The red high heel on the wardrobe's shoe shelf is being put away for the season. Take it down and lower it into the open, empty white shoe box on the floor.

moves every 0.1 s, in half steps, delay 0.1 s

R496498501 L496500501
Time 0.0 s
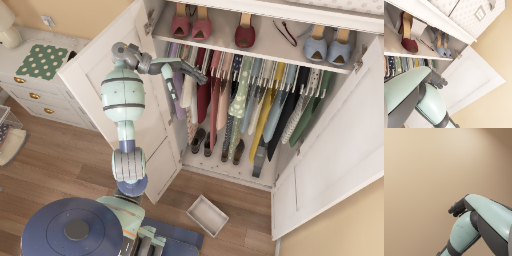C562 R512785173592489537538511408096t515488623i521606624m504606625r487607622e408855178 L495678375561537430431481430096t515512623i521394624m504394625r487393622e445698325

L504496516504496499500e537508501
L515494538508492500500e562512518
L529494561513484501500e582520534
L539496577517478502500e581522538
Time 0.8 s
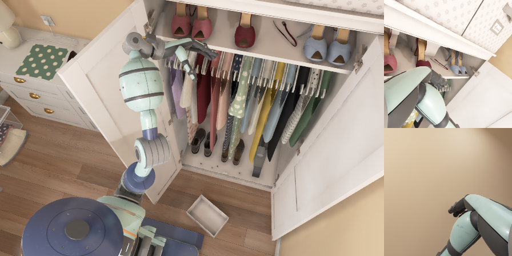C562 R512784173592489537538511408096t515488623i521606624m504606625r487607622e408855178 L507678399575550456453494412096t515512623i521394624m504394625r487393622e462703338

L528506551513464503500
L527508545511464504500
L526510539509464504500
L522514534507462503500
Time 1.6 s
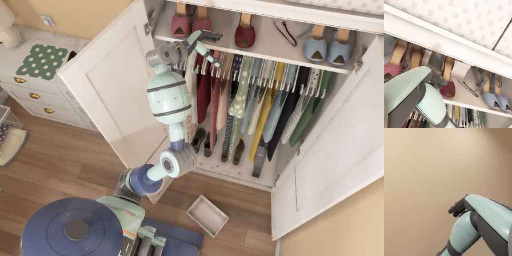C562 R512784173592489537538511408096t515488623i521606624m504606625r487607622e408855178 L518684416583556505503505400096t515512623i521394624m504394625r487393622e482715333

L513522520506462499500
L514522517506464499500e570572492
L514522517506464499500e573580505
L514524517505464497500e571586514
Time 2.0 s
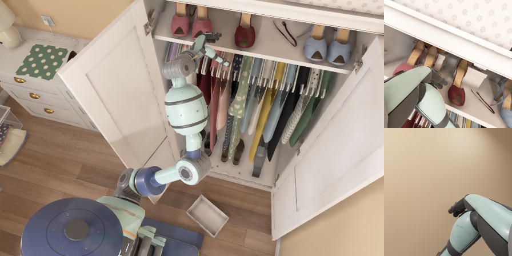C562 R512785173592489537538511408096t515488623i521606624m504606625r487607622e408855178 L522688421578554530530509405096t515512623i521394624m504394625r487393622e494727332

L513526520507464496500e564588520
L513528522507464496500e558592527
L516528523510464498500e550588529
L517528527510464498500
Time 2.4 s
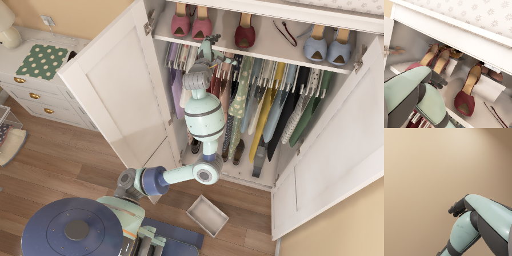C562 R512785173592489537538511408096t515488623i521606624m504606625r487607622e408855178 L525694426568550553555513417096t515512623i521394624m504394625r487393622e505743338

L518528531512466497500
L516528533514468497500
L516526535512472497500
L514522534510476498500
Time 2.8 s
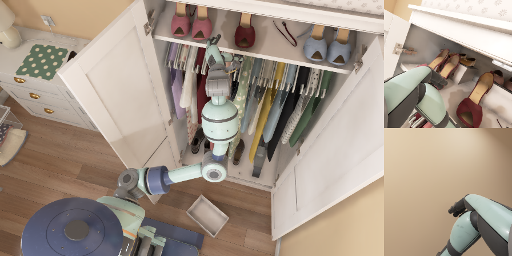C562 R512785173592489537538511408096t515488623i521606624m504606625r487607622e408855178 L529700433555543572573519434096t515512623i521394624m504394625r487393622e510755345

R496498501 L508514525508486500500
L501506512504494499500
hold
hold
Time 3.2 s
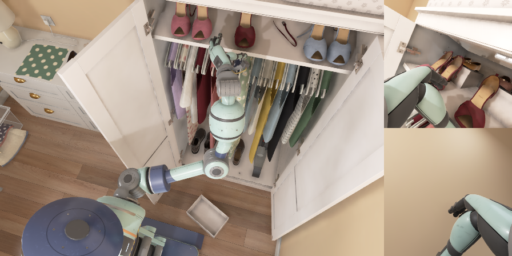C562 R512785173592489537538511408096t515488623i521606624m504606625r487607622e408855179 L530702437549540577577520440096t515512623i521394624m504394625r487393622e510759348

hold
hold
hold
L492500502
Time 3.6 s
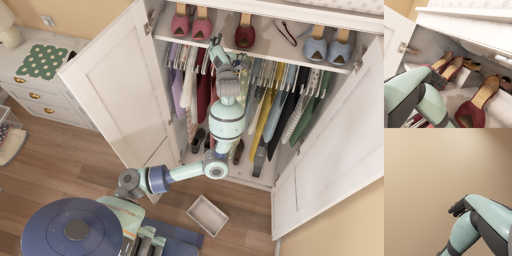C562 R512785173592489537538511408096t515488623i521606624m504606625r487607622e408855179 L530702437550540577577520440096t515512623i521394624m504394625r487393622e510759348

hold
L494498501
hold
hold
L510502524493502506500
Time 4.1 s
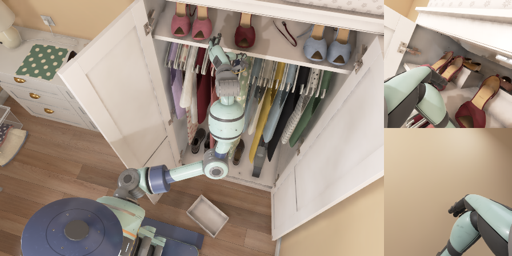C562 R512784173592489537538511408096t515488623i521606624m504606625r487607622e408855179 L530702437550540577577520439096t515512623i521394624m504394625r487393622e510759348

L523504546489502513500
L529510561487502513500
L531514563487504513500
L530516559490504511500
